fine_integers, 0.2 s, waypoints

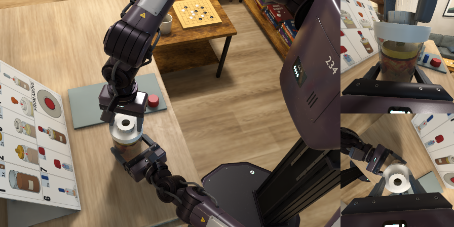R 538 -58 177, 1 4 -100, 95 -31 0, 66. L 538 -63 59, 54 -82 -20, -83 -55 0, 85. Base. Camera 513 390 884, -12 -55 -83, -99 12 6
53756,-5784,17662,-25251,-18250,-566,6639,53795,-6289,5922,18108,-9739,14798,8547,0,0,0

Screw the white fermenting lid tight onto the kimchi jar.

53724,-6096,17610,-24688,-19425,12,2368,53800,-6298,5910,18195,-9758,14732,7600,10,-3,-8
